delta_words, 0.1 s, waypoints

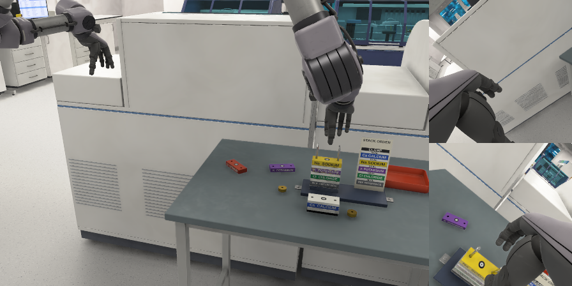R 352 427 1085, 0 100 0, 23 0 97, 50, tips 15 14 125, 23 79 125, 5 79 126, -14 79 122, -35 80 110. L -405 269 1351, 0 100 0, -28 0 -96, 96, tips 15 12 123, 26 -105 124, 5 -106 125, -16 -106 122, -40 -102 103. Base. Camera 628, 0 38 92, 100 1 0

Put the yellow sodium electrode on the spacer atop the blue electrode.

R right 4 down 38 away 13 tipaway 0 open 1t500500500i500500500r500500500l500500500 L left 1 near 1 tipaway 0 B500500500
